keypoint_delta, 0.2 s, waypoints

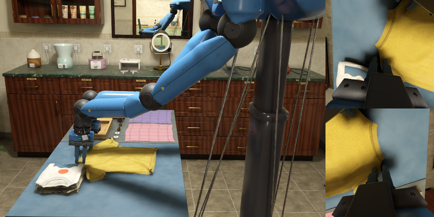R -331 609 1367, -10 99 0, -99 -10 12, 17. L -330 609 1220, -11 99 0, 98 11 16, 17. Base. Camera 644, 1 30 95, 100 -2 0

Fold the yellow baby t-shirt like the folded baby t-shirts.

R500484500499501500499501500 L500484500499501500499501500 B500500500
